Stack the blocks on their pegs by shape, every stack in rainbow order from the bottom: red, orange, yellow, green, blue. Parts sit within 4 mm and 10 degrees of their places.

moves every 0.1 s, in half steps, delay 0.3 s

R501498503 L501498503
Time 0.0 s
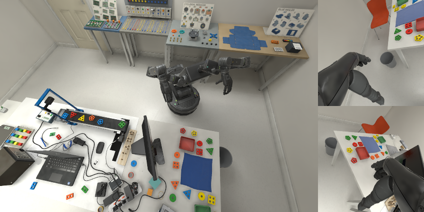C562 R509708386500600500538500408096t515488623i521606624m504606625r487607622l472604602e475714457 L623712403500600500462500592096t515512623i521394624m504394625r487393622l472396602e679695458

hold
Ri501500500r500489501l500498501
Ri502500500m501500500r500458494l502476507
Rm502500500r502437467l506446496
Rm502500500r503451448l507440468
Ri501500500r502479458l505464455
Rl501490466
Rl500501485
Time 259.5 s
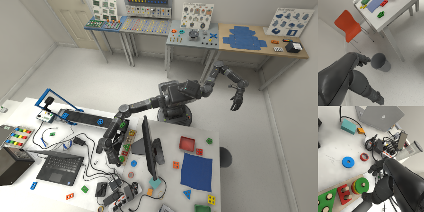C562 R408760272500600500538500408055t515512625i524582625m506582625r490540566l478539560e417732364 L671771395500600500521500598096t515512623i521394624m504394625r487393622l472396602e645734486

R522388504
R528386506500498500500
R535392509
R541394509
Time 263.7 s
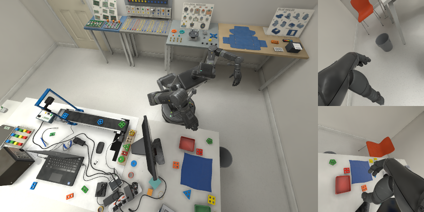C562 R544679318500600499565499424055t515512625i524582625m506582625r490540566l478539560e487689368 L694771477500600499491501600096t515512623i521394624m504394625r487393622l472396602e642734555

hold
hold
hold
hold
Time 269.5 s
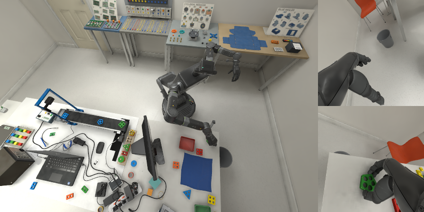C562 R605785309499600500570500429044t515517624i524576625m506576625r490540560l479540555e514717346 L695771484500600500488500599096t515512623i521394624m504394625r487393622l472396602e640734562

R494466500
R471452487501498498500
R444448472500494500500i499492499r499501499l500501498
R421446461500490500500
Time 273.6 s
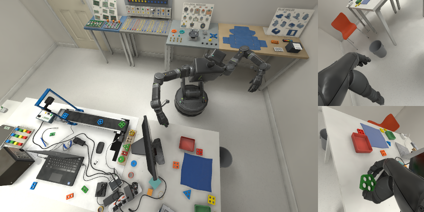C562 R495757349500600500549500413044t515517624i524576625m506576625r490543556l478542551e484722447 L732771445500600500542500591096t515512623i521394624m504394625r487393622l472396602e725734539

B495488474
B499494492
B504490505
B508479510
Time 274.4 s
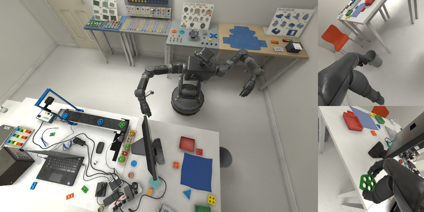C562 R462756368499600499538500407044t515517624i524576625m506576625r490543556l478542551e462722463 L709772434499600500553501585096t515512623i521394624m504394625r487393622l472396602e711734529

B520440522
B521438523
B521440522
B519445520
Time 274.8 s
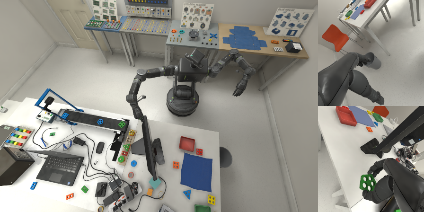C562 R445757355500600500543500410044t515517624i524576625m506576625r490543556l478542551e440722449 L688771436500600500548500588096t515512623i521394624m504394625r487393622l472396602e685734531

B517450518
B514458515
B511468512
B507479508
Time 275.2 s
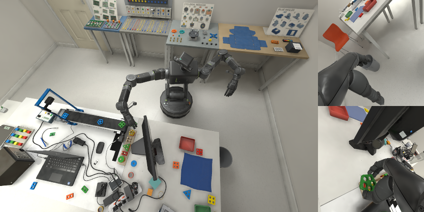C562 R429758340500600500549500413044t515517624i524576625m506576625r490543556l478542551e419722434 L666771436500600500542500591096t515512623i521394624m504394625r487393622l472396602e658734530

B503491504
hold
hold
hold
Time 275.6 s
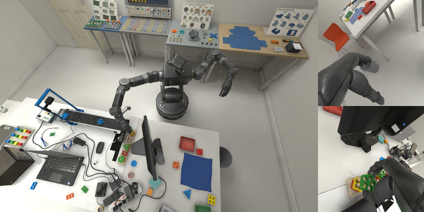C562 R422758332500600500551500414044t515517624i524576625m506576625r490543556l478542551e411722427 L655771435500600500540500592096t515512623i521394624m504394625r487393622l472396602e648734530

hold
hold
hold
hold
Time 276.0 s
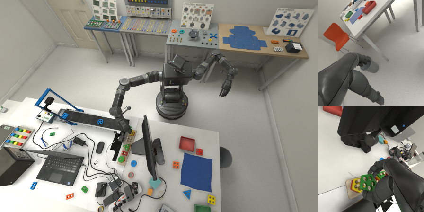C562 R422757332500600499551500414044t515517624i524576625m506576625r490543556l478542551e411722427 L656771436500600499539500592096t515512623i521394624m504394625r487393622l472396602e648734530

R504520495
R508544490500498500500
R508552490
R505540491500498500500
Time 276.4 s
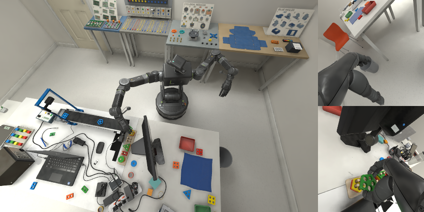C562 R423759332500600499551499414044t515517624i524576625m506576625r490543556l478542551e411722427 L656771436500600499539500592096t515512623i521394624m504394625r487393622l472396602e648734530

R501522496
hold
hold
R501496503
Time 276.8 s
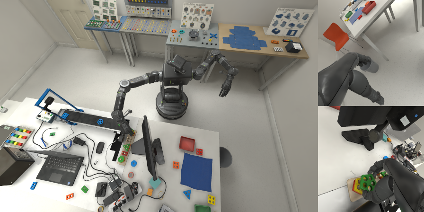C562 R424768329500600500553500415044t515517624i524576625m506576625r490543556l478542551e412725425 L656771435500600500539500592096t515512623i521394624m504394625r487393622l472396602e648734530

hold
R500498500
R500502500500498500500
R500504500
R499506502
R499508502
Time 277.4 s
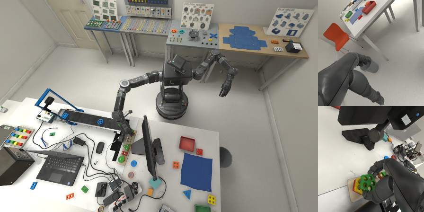C562 R424768329500600500553500415044t515517624i524576625m506576625r490543556l478542551e412725425 L656771436500600500539500592096t515512623i521394624m504394625r487393622l472396602e648734530

R501508503i498491498m500493499
R501508503
R499508502
R499508502
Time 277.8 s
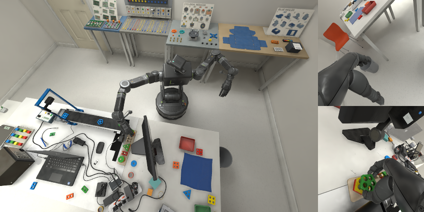C562 R424770329500600500553500415044t515517624i524576625m506576625r490543556l478542551e412726425 L656771436500600500539500592096t515512623i521394624m504394625r487393622l472396602e648734530

R500506500
R502506501
R501506503
R501508503
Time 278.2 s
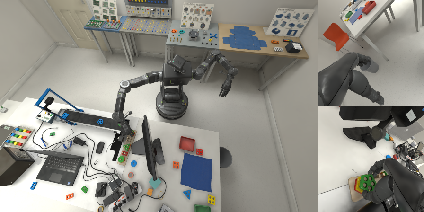C562 R424772329500600500553500415044t515517624i524576625m506576625r490543556l478542551e411727425 L656771436500600500539500592096t515512623i521394624m504394625r487393622l472396602e648734530

R499508502
hold
hold
hold
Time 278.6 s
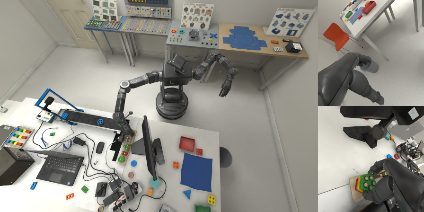C562 R424774329500600500553500415044t515517624i524576625m506576625r490543556l478542551e411727425 L656771436500600500539500592096t515512623i521394624m504394625r487393622l472396602e648734530

hold
hold
R501496503
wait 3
Rt500508499i500496499m500496499
R502496501t500499500i500499500m500499500
Ri500501500m500501500
Rt500499500i500502500m500502500
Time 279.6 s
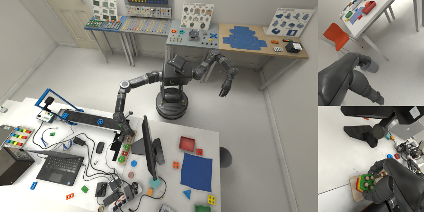C562 R424775330500600500553500415045t515516624i524576625m506576625r490543556l478542551e411727425 L656771436500600500539500592096t515512623i521394624m504394625r487393622l472396602e648734530

Rt500499500i500503500m500503500
Rt500498500i500503500m500503500
Rt500497500i500503500m500503500
Rr500498504l500499503
